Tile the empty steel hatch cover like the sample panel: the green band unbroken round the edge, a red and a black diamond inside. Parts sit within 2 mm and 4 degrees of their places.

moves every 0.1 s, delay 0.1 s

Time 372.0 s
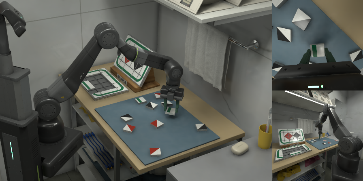C531 R548799705500600500596500474047e469694695

R455493534500492500500
R455495534500492500500
R455496534500492500500
R454496535500492501500
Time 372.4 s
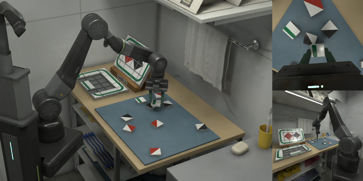C531 R527797721500600500599500487047e452684701

R454496534500491501500
R455497534501491500500
R455498534501492500500
R455498534500492501500
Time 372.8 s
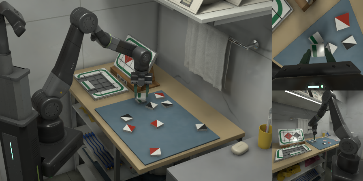C531 R508796735500600500600500499047e440679705

R455498535500492500500
R455499535501492500500
R454499534501491501500
R455500534500491501500
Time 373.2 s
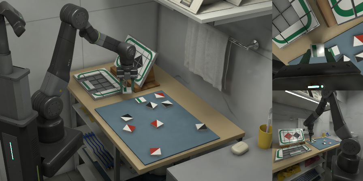C531 R491795748501600500600499510047e432677708

R455500535500492500500
R455501535501492500500
R455501534501492500500
R455501534500491501500
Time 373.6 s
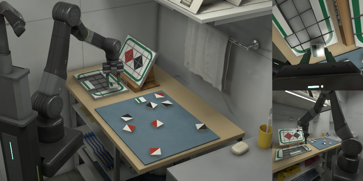C531 R469796765501600500597500524047e421676713

R455502534500491501500
R456503534500492501500
R456503534501492500500
R456504534501492500500
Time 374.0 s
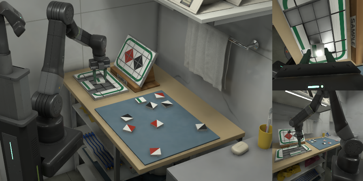C531 R450797779500600499593500536047e413678720

R457505533501492501500
R462506529500493501500
R469507524500494500500
R477508518501496500500
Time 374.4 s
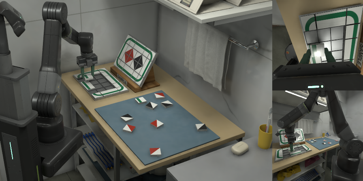C531 R434800791500600500589500545047e408680726

R485508511501497501500
R493506506
R498503502500499500500
hold
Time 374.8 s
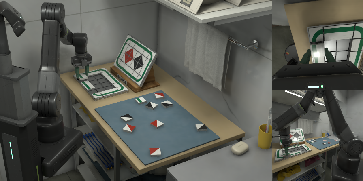C531 R426803797500600500587500549047e405683731

hold
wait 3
R501499498
hold
hold
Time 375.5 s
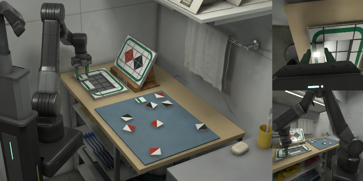C531 R426803796500600500587500550047e405683731

hold
R500502500
R499505499
R499506499
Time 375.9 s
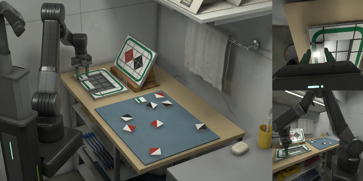C531 R426805796500600500587500550047e405683731

R500506499
R500505499
R500505499
R500504499
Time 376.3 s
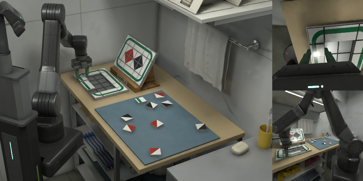C531 R426807796500600500587500550047e405684732

hold
R500500499
hold
hold
R500500499500500500511
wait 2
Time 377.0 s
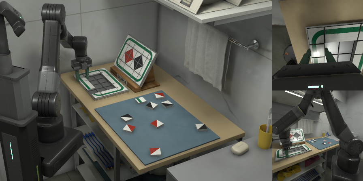C531 R426808796500600500587500550053e405685733

hold
R500496499
R500488499
R506482495
